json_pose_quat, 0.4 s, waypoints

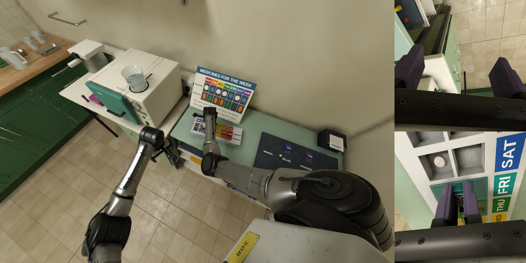R 519 -421 926, 0 0 -100, 51 -86 0, 12. L 512 -76 1076, 0 0 -100, 0 100 0, 94. Base. Camera 209 -45 1714, 37 -34 -87, -67 -74 0
{"right": {"position": [0.519, -0.421, 0.926], "rotation": [0.001, -0.964, -0.265, -0.001], "gripper": 0.012}, "left": {"position": [0.512, -0.076, 1.076], "rotation": [0.000, 0.000, -1.000, 0.000], "gripper": 0.094}, "base": [0.000, 0.000, 0.000]}

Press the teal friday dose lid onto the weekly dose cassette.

{"right": {"gripper": 0.027}, "left": {"position": [0.512, -0.076, 1.077]}}
